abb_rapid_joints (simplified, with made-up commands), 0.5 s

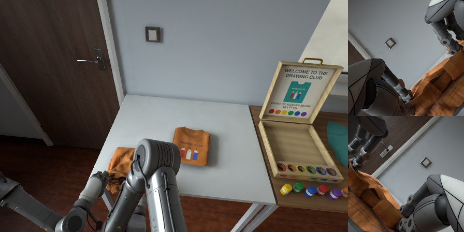R joints 105 4 -130 116 -164 102 -32, 567 12 39, 70 3 -71, 69 23 69, 0, tips 17 42 135, 26 56 136, 10 56 138, -11 51 132. L joints 64 53 -119 124 -36 -93 120, 560 158 40, 71 3 -71, -70 18 -69, 0, tips 17 -42 135, 26 -55 136, 8 -56 136, -12 -51 131. Torso joints 632. Base. Camera 178 -171 863, 71 8 -70, 14 -99 4
T_ROB_R: MoveAbsJ [105.3,4.0,-130.3,115.8,-163.8,102.4,-32.3], v10, fine, tool0;
T_ROB_R: g_MoveTo 0.0;
T_ROB_R: Set_thumb [17.1,42.2,135.4];
T_ROB_R: Set_index [26.3,56.2,136.4];
T_ROB_R: Set_middle [9.7,56.4,137.6];
T_ROB_R: Set_ring [-11.1,51.4,131.6];
T_ROB_L: MoveAbsJ [64.4,52.6,-119.1,123.9,-36.5,-93.0,119.6], v10, fine, tool0;
T_ROB_L: g_MoveTo 0.0;
T_ROB_L: Set_thumb [17.1,-42.3,134.5];
T_ROB_L: Set_index [25.7,-54.7,135.9];
T_ROB_L: Set_middle [8.0,-56.0,135.9];
T_ROB_L: Set_ring [-11.6,-51.4,130.9];
Set_torso [631.6];
Set_base [0.0,0.0,0.0];

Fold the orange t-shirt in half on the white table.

T_ROB_R: MoveAbsJ [105.7,3.4,-130.0,116.6,-163.6,103.7,-32.4], v20, fine, tool0;
T_ROB_R: g_MoveTo 83.7;
T_ROB_R: Set_thumb [10.0,-0.7,133.7];
T_ROB_R: Set_index [24.9,101.0,135.9];
T_ROB_R: Set_middle [6.2,102.7,135.7];
T_ROB_R: Set_ring [-11.3,101.4,131.9];
T_ROB_L: MoveAbsJ [64.1,52.9,-119.0,125.1,-37.4,-92.9,119.7], v20, fine, tool0;
T_ROB_L: g_MoveTo 76.7;
T_ROB_L: Set_thumb [10.5,-1.1,134.3];
T_ROB_L: Set_index [24.2,-98.7,136.6];
T_ROB_L: Set_middle [6.5,-97.8,136.3];
T_ROB_L: Set_ring [-11.7,-102.8,131.5];
Set_base [0.1,0.1,0.0];
